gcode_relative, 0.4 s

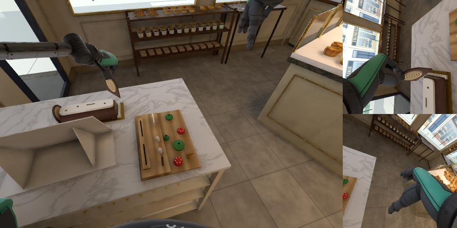R 589 -154 440, 0 0 -100, 100 0 0, 96, tips 15 -12 123, 21 106 124, 4 106 125, -13 107 122, -28 104 102. L 617 343 247, 25 40 -88, -87 49 -2, 0, tips 15 -40 125, 17 -55 126, 7 -45 63, -10 -43 56, -22 -42 51. Base. Camera 81 10 625, 67 8 -74, 12 -99 0

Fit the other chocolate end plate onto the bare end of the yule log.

T2 G91 G1 X13.1 Y10.2 Z-48.4 A-0.7 B0.6 C-16.4 S0.0
